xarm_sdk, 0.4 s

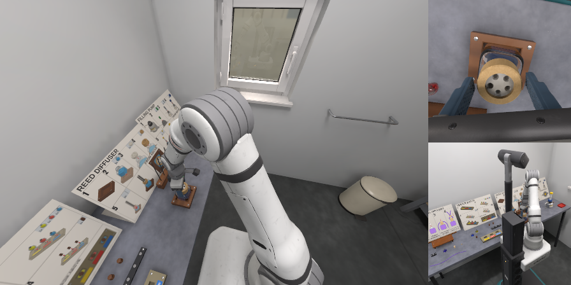R 298 407 104, 0 0 -100, -97 -26 0, 70. Base. Camera 2 170 766, 68 17 -71, 24 -97 0
arm.set_servo_cartesian([297.6, 407.5, 104.0, 179.8, -0.1, -75.2])
arm.set_gripper_position(538)
base.move(0.0, 0.0, 0.0)

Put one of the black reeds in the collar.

arm.set_servo_cartesian([297.7, 407.5, 128.8, 179.8, -0.1, -73.2])
